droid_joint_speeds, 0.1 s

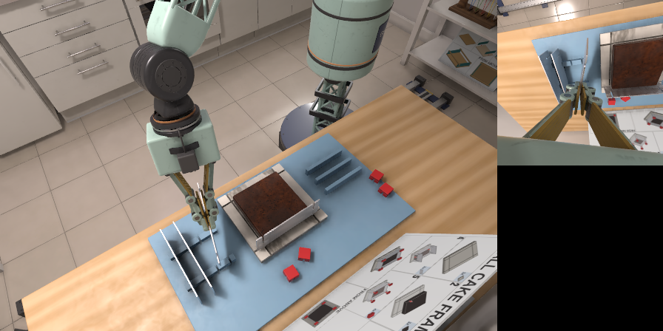R joints 97 55 76 26 39 -71, 2 -1014 137, 25 -24 -94, 70 72 0, 2. Torso joints 221. Base. Camera 273 -1250 793, -32 50 -81, 88 48 -5

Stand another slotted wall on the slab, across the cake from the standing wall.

[-0.21, -0.17, 0.40, -0.86, -0.55, 1.35, 1.00, 0.000, 0.000, 0.000, 0.00]
